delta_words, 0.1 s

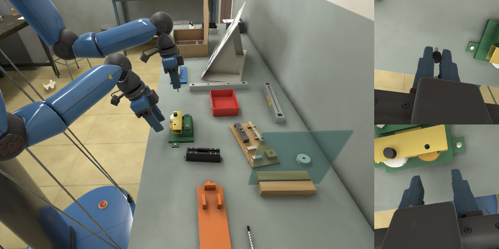R -111 472 584, 41 91 0, 0 -1 -100, 41. L -57 431 771, 15 99 1, 1 0 -100, 12. Base. Camera 538, -2 64 77, 100 4 0

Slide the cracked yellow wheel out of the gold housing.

R away 5 tipaway 0 L left 1 near 1 tipaway 0 close 12 B500500500
